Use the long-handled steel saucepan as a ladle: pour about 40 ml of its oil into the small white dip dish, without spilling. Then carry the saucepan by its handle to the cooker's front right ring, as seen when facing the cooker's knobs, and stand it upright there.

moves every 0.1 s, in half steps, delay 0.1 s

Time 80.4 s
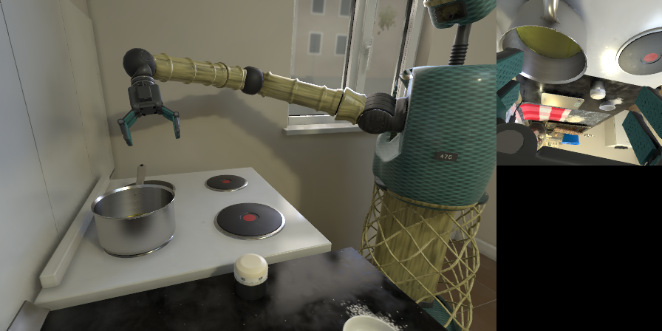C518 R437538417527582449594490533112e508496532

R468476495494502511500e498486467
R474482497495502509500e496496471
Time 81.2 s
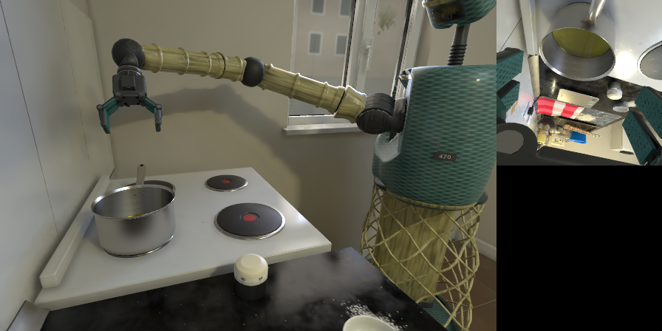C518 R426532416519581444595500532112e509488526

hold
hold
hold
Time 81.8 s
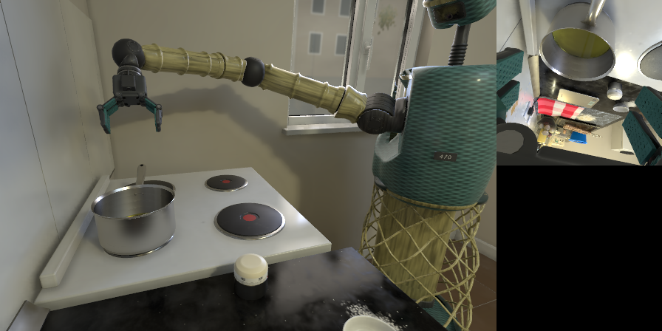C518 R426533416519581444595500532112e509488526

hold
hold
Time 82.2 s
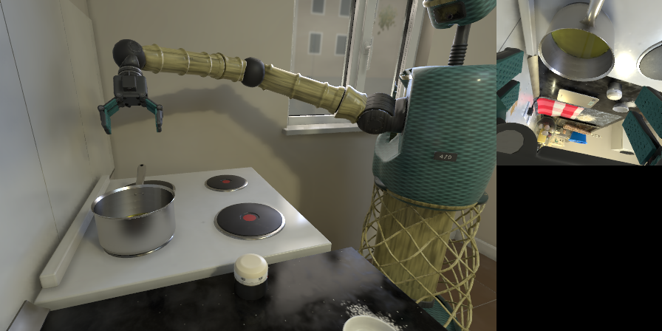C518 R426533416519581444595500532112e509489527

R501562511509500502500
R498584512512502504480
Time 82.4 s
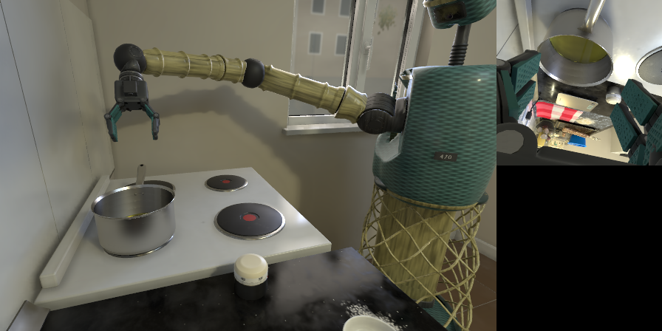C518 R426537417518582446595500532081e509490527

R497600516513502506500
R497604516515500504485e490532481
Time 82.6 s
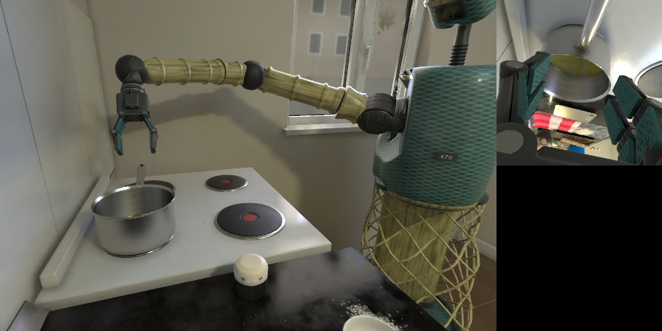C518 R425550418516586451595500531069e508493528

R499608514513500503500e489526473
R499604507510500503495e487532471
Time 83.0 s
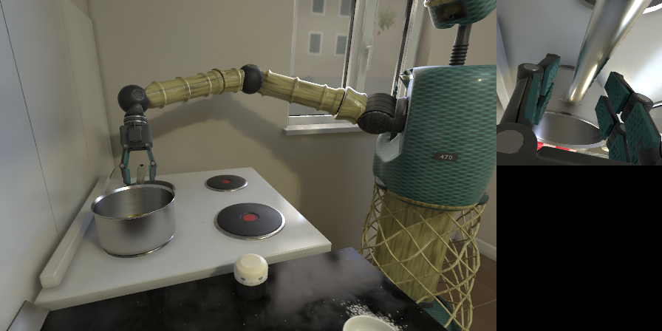C518 R424570420515589458595500532053e507495525

R506552502
R507534501502500501500
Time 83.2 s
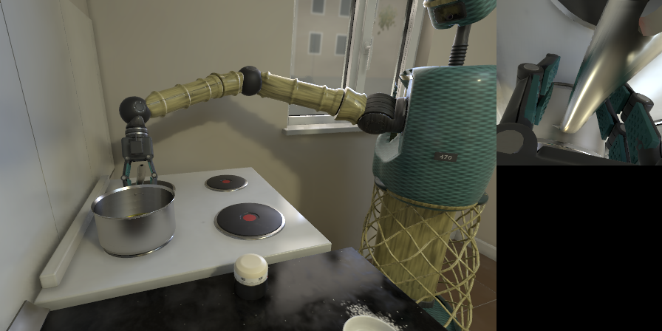C518 R424578421514591460595500532053e506497524

R507516501502500501500
R507502501502500501497
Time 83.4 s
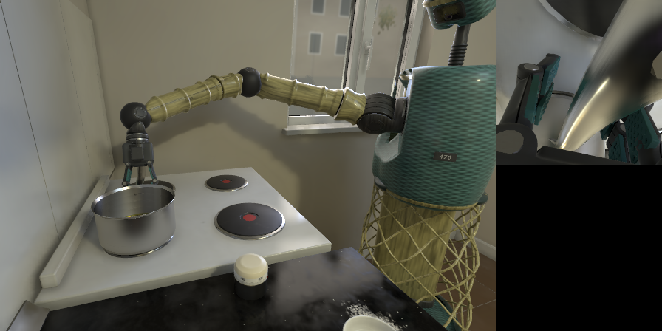C518 R424581421513591460595500532053e506498524

R507496498
R507498498500500500460
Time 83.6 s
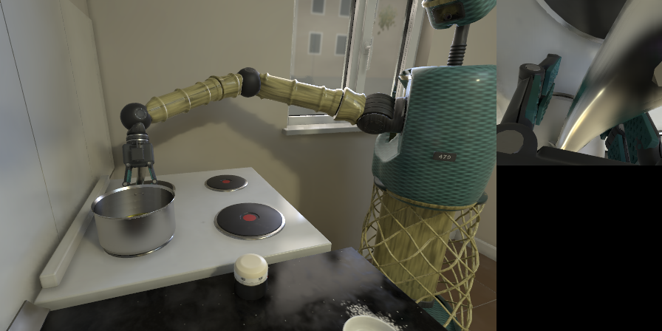C518 R424581421513591460595500532049e506498524

R507500498500500500460
R507500501500500500462
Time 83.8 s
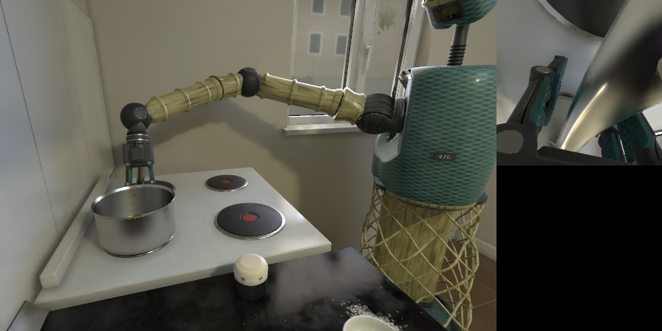C518 R424581421513591460595500532026e506498524

hold
hold
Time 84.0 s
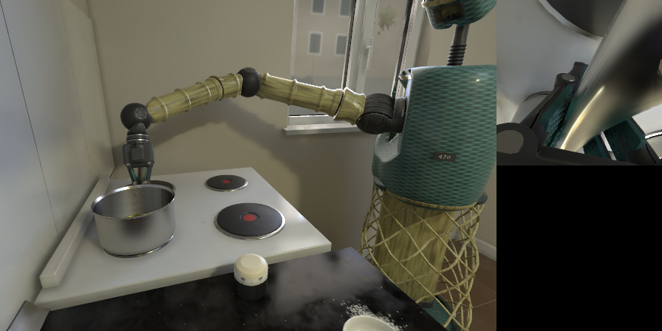C518 R424581421513591460595500532002e506498524

hold
hold
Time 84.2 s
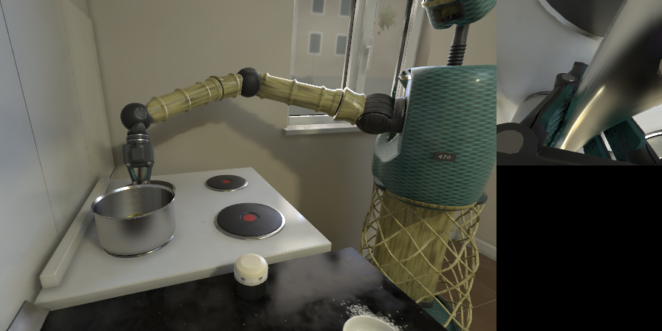C518 R424581421513591460595500532002e506498524

hold
R506496499498500499500
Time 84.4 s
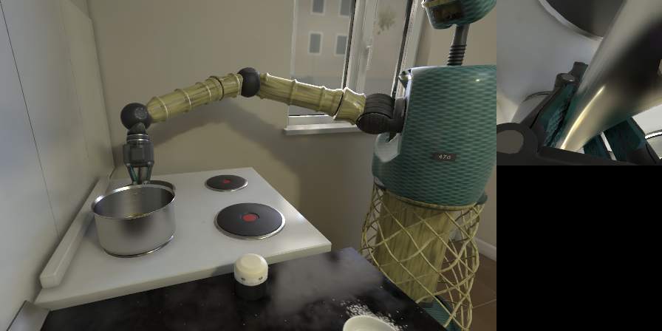C518 R424581421513591460595500532002e506498524

R507488498494500498500
R508466496493500496500
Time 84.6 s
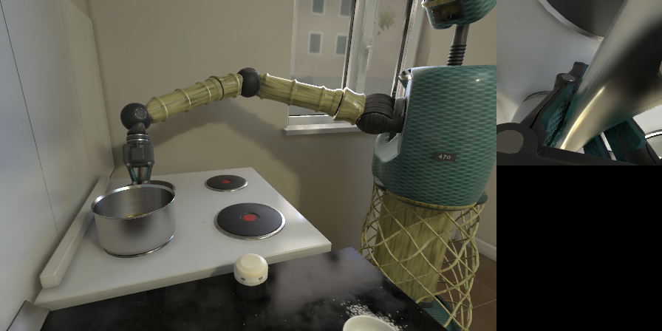C518 R424581421513590459595500532002e506498524

R511446493493500496500
R529432474494494498500
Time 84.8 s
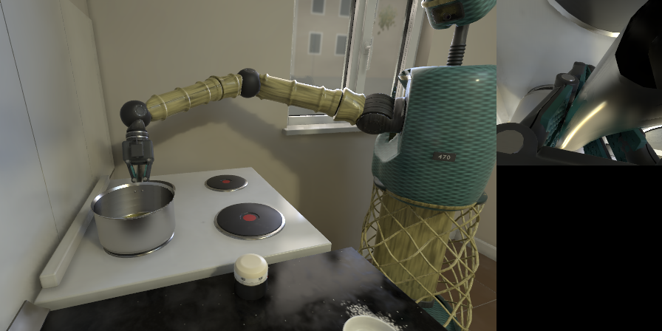C518 R424578421514590458595500532002e506499525

R552426449491486498500
R570440430494478498500
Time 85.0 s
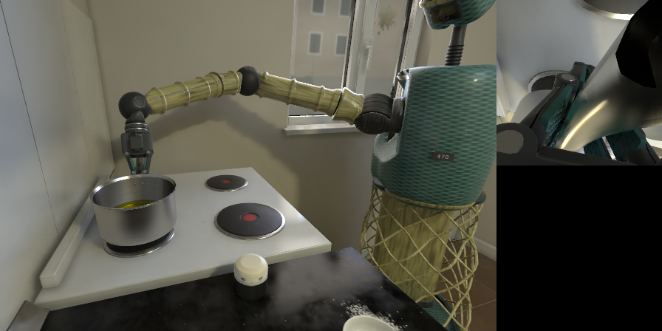C518 R426571418516589458594500535002e507496525

R581462416496474499500e492496440
R586474410497474497500e492500431
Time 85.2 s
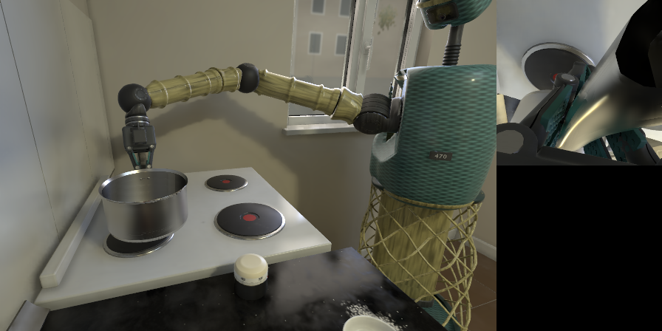C518 R433566410519589460590500544002e507492522

R588478412497476497500e492508434
R586478413497476497500
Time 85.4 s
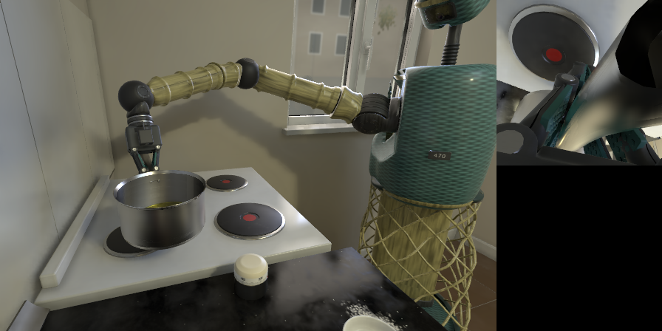C518 R443564399524590463584500554003e508486512

R584478413497474500500
R577476415500476503500
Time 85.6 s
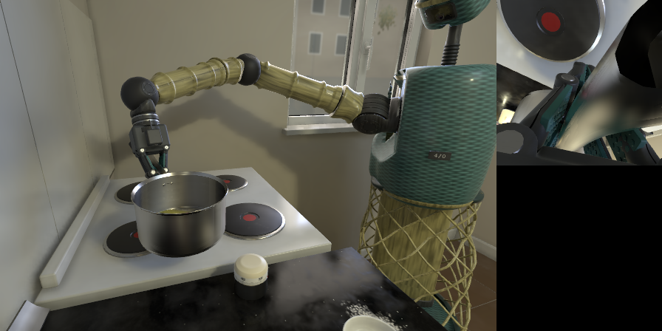C518 R450563392526590466580500560003e509485509

R573470417503478505500
R570462420506478508500e507494425
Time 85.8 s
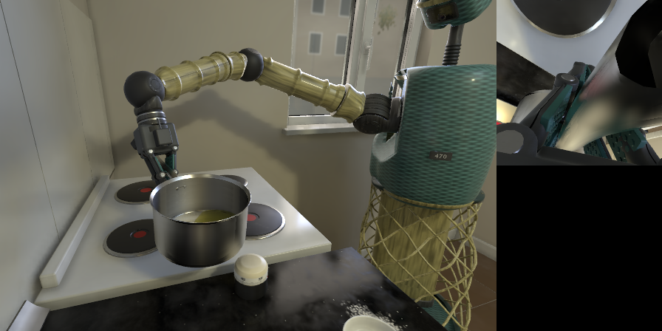C518 R458560383525592471574501567003e510481501

R568458423508478509500
R566456425507480511500
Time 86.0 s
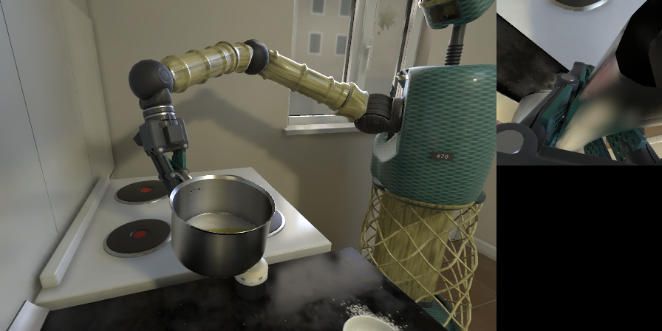C518 R465556374523595478568501574003e513476491

R562456427506480512500
R558456432507478511500
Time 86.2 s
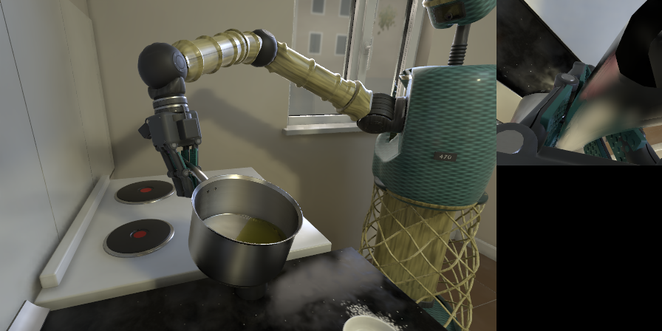C518 R475550363516598485560502580003e518470478

R554460433508480512500e531478424
R548464438509482515500e540468422
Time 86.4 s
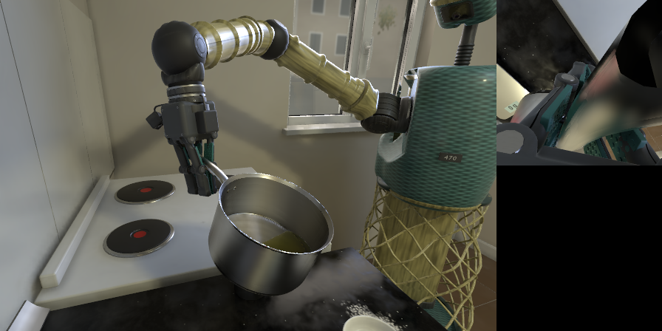C518 R482546357512599490554501584003e520468474

R543466447509484518500e544468427
R538474464510490519500e544468440
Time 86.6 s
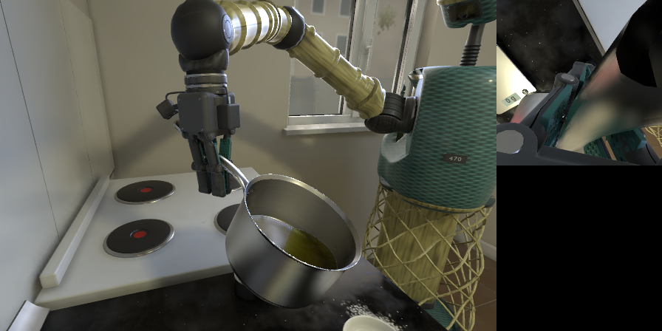C518 R488542348502600498547501588003e529462460

R545476470512496520500e546464450
R553472473511498522500e546464453
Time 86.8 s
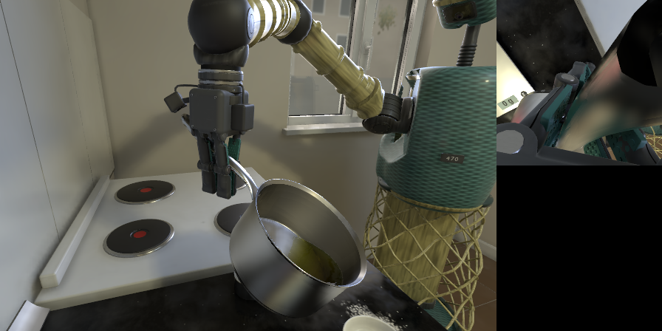C518 R491541345492600504546501589003e535457454

R552476478511498522500e544468459
R540482486509500518500e538476464
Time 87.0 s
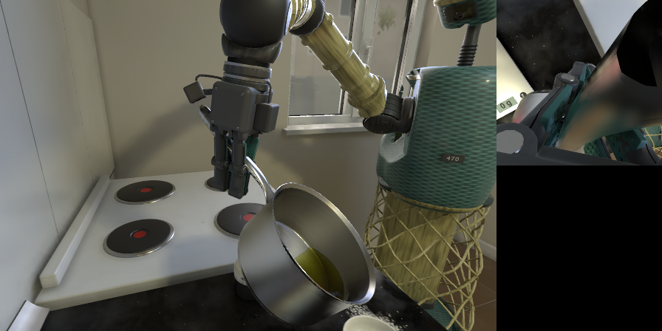C518 R496539342483598508545501589003e538455452

R525488492506500512500e530482470
R517492495503500505500e519490480
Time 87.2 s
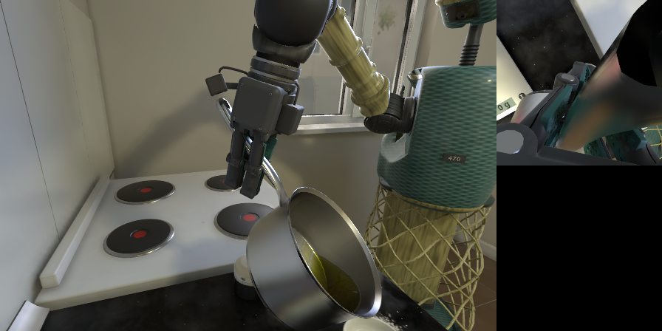C518 R500538341475596512545501589003e544451447

R515488494503498503500e510496488
Re502502494
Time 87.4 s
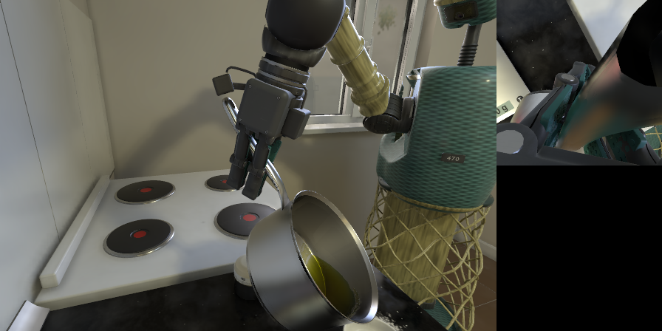C518 R500538340472595514545500589002e547450445

R506492499497500497500e497500500
Re495502503
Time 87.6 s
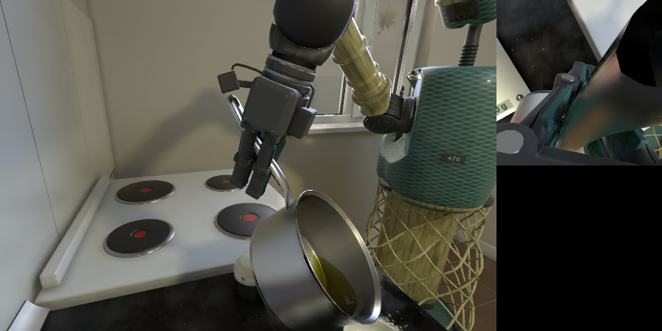C518 R502537340471595515544500590002e548449444

R503494503e492502501
Re492502504
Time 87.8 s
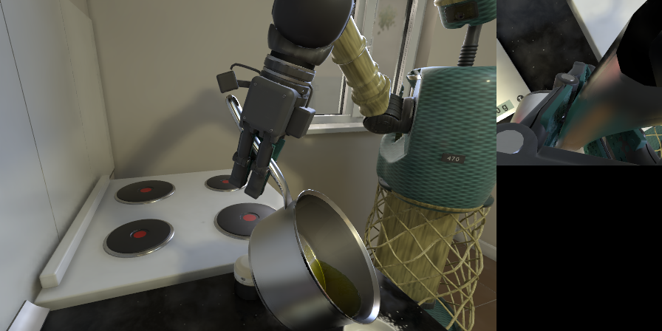C518 R501537340471595514545500589002e548449444

R506494499e493502499
R504494501500500497500e494504501
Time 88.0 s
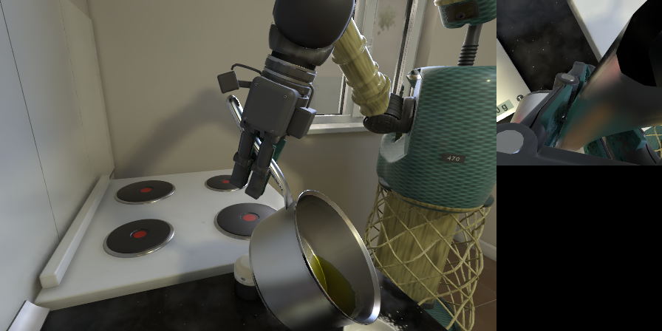C518 R501537340471595514545500589002e548449444

Re494504501
R503494500497500497500
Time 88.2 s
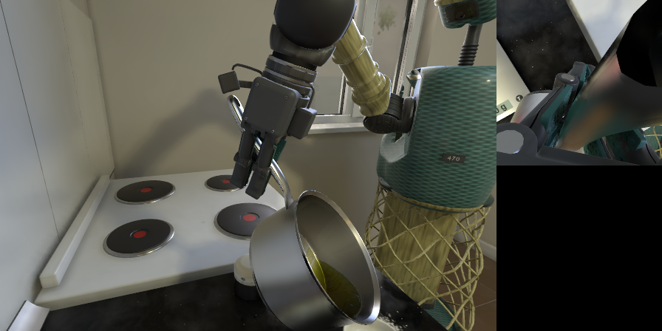C518 R501537340471594515545499589002e548449444

hold
hold
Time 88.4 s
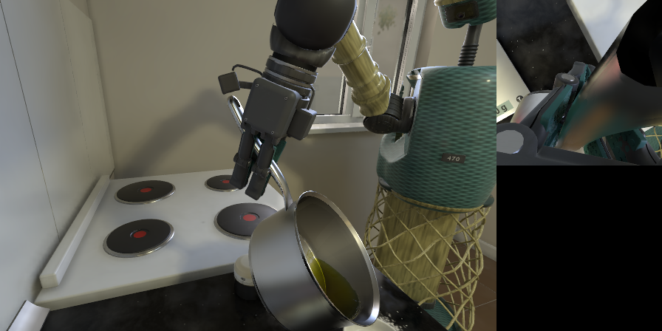C518 R501537340470594514545500589002e548449444

hold
hold
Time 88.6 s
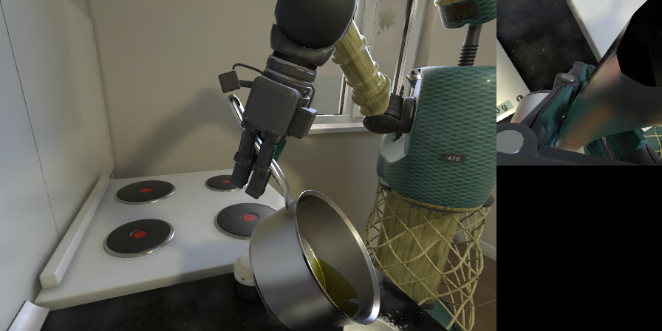C518 R501537340470594514545500590002e548449444

hold
hold
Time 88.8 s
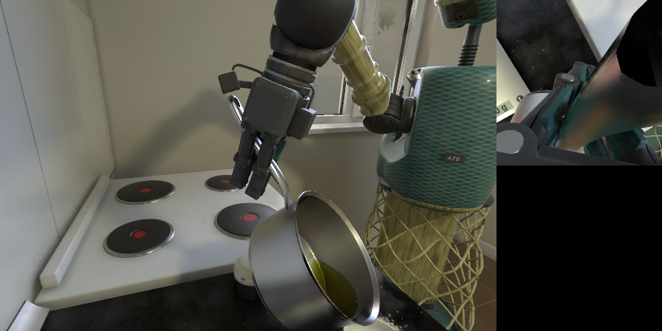C518 R501538340470594515545500589002e548449444

hold
hold
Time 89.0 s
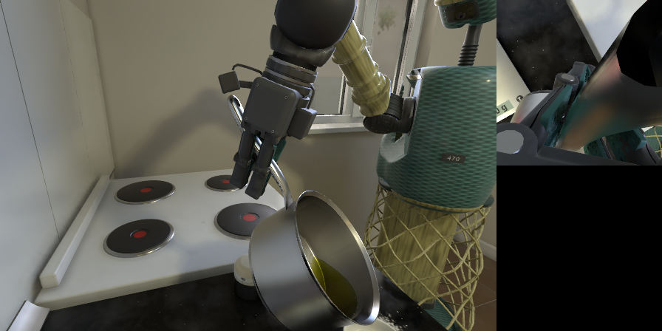C518 R501537340470594515545500589002e548449444

hold
hold
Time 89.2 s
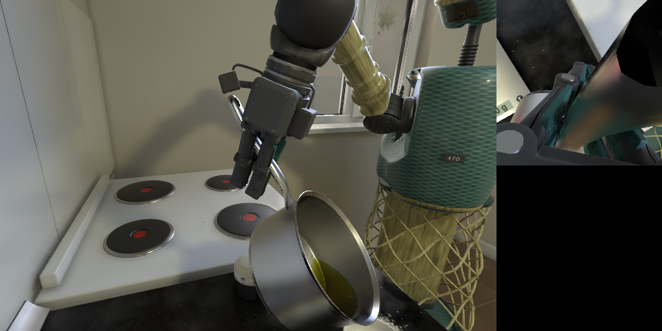C518 R501537340470594515545500589002e548449444

hold
hold
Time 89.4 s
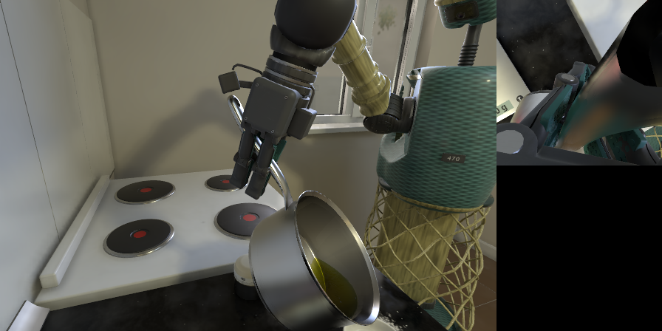C518 R501537340470594515545500589002e548449444

hold
hold
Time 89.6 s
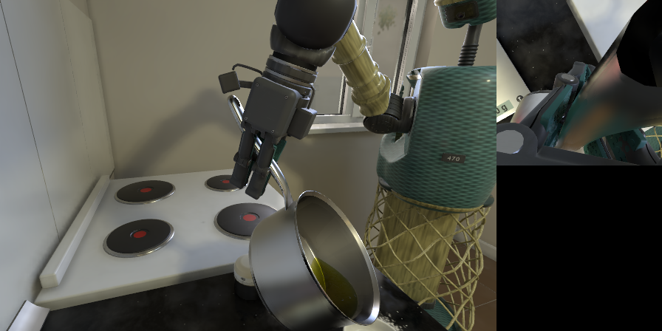C518 R501537340470594515545500589002e548449444

R510490498502500501500
R515486494503500505500
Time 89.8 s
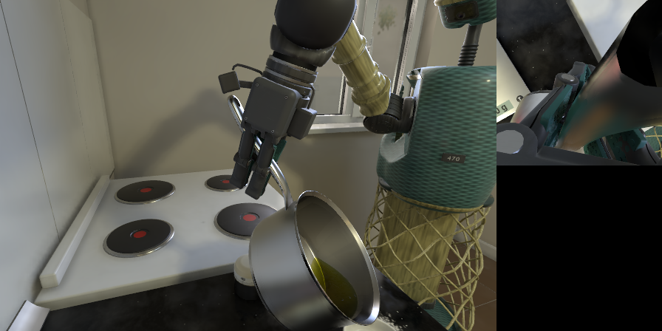C518 R501537340470594515545500589002e548449444

R520484491504500508500
R521484494504500508500
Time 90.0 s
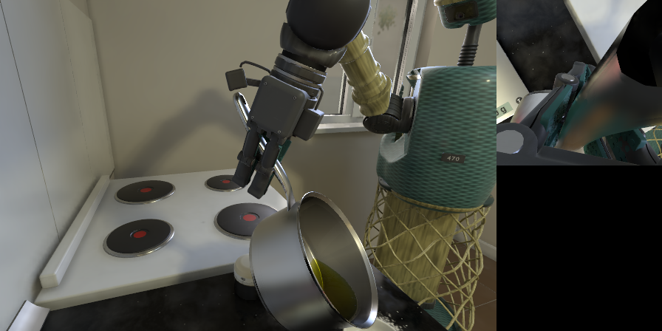C518 R503536339465592517545500589002e551448441

R519484495505500509500
R519486492505500509500
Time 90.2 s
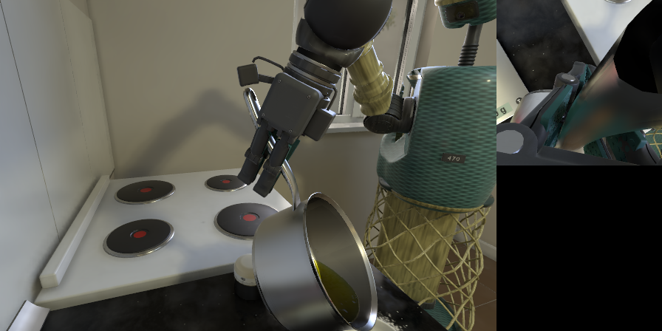C518 R505535338462590519545500589002e553447440

R522488489504500508500
R523488491504500508500
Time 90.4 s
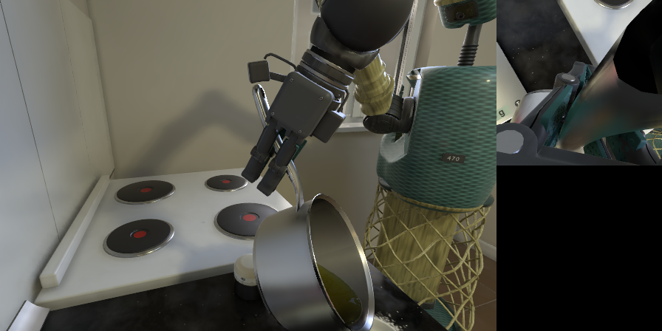C518 R507535337457588521545500590002e556446438

R522486492504500508500
R521486494504500508500
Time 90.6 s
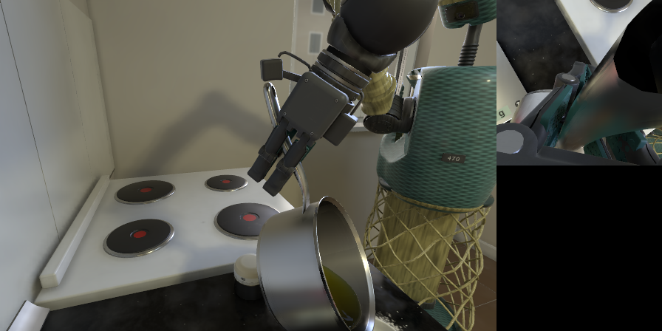C518 R509534336453585523544500590002e559445435

R519486492505500507500
R516486493503500505500
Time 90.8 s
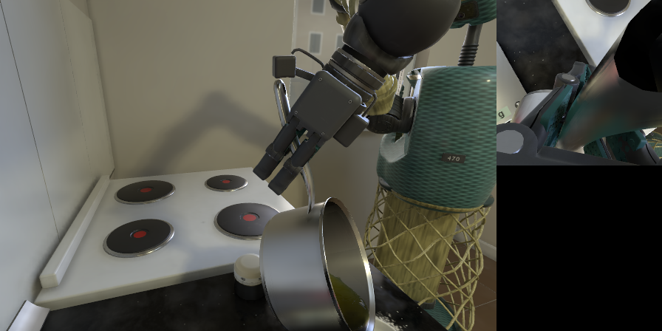C518 R511533336450583525545500590002e562444433

R515486494502500504500
R514486496502500504500
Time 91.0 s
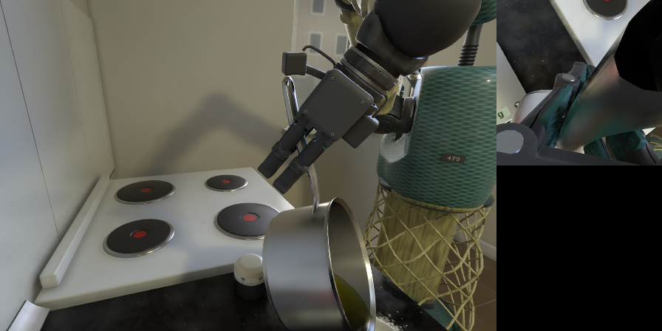C518 R512532335448581526545500590002e565444431

R513488497502500504500
R510490498
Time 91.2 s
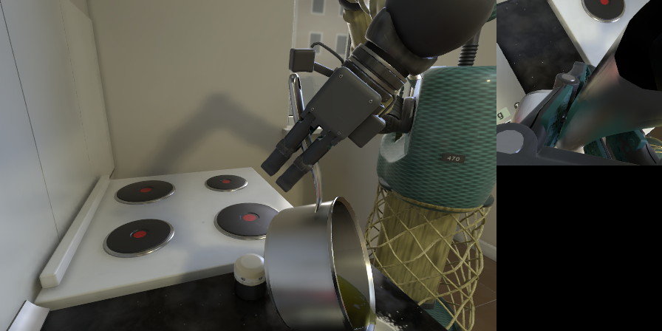C518 R513531334446580527544500590002e566444430

R507492498500500500500
hold
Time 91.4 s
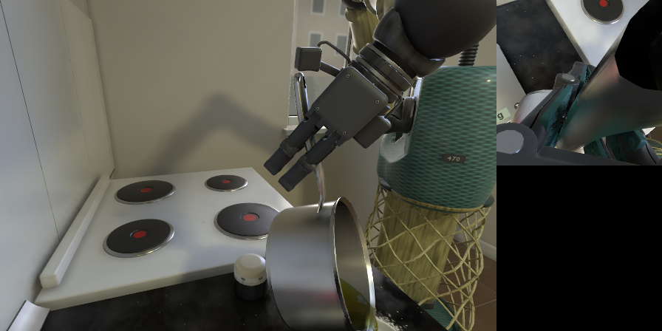C518 R514531334445579528544500590002e568443429

hold
hold
